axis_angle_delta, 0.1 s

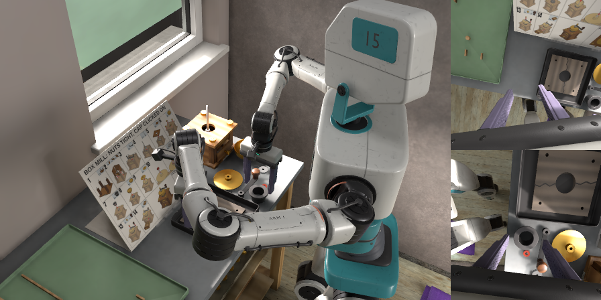R 309 -151 69, 0 0 -100, 94 -33 0, 80. L 450 139 197, 0 0 -100, 5 -100 0, 61. Base. Camera 140 1009 1215, 18 -74 -65, -97 -24 0

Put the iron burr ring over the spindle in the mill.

right position: 0.0 0.0 -0.9; rotation: 0.16 0.08 -0.98 0.1
base: 0.0 0.0 0.0
